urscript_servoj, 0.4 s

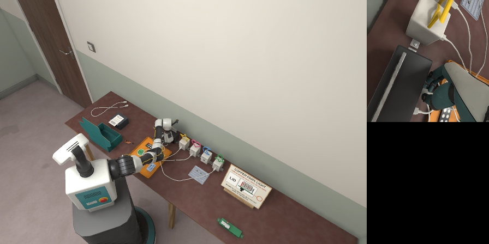R joints 30 37 57 32 -100 140, 439 -541 47, 45 27 -85, -81 -26 -52, 5, tips 13 35 124, 25 55 126, 6 57 125, -10 42 56, -22 42 51. Torso joints 412. Base. Camera -670 -229 1617, 60 -25 -76, -34 -94 4
servoj([0.5155, 0.6394, 1.0020, 0.5640, -1.7413, 2.4379])
rq_move(241)
set_thumb([0.013, 0.035, 0.124])
set_index([0.025, 0.055, 0.126])
set_middle([0.006, 0.057, 0.125])
set_ring([-0.010, 0.042, 0.056])
set_little([-0.022, 0.042, 0.051])
set_torso([0.412])
set_base([0.000, 0.000, 0.0000])

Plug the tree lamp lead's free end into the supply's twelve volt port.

servoj([0.5835, 0.6304, 0.9015, 0.5257, -1.7134, 2.3914])
rq_move(255)
set_thumb([0.018, 0.062, 0.113])
set_index([0.021, 0.041, 0.120])
set_middle([0.005, 0.046, 0.120])
set_ring([-0.010, 0.042, 0.057])
set_base([0.000, 0.000, 0.0001])
